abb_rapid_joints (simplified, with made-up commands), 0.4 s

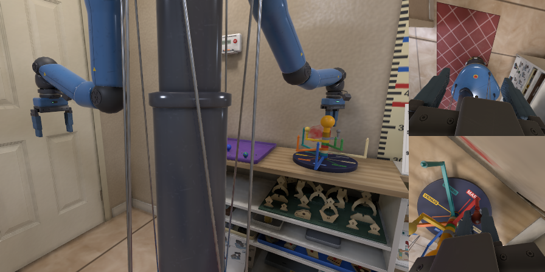R joints 63 35 61 0 -95 -70, 349 -731 162, 0 0 -100, 13 -99 0, 18. L joints 53 -5 119 1 -112 -3, 279 451 186, 2 3 -100, 76 -65 0, 94. Torso joints 768. Base. Camera -613 29 339, 97 -15 -21, -15 -99 -1
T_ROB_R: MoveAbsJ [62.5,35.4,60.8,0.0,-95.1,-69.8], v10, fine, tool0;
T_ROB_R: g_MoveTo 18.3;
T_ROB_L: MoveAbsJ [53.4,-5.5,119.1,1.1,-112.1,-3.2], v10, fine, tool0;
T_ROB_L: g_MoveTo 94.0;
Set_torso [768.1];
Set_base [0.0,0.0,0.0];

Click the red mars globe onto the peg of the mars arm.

T_ROB_R: MoveAbsJ [62.7,35.7,60.1,0.1,-94.5,-69.9], v10, fine, tool0;
T_ROB_R: g_MoveTo 0.3;
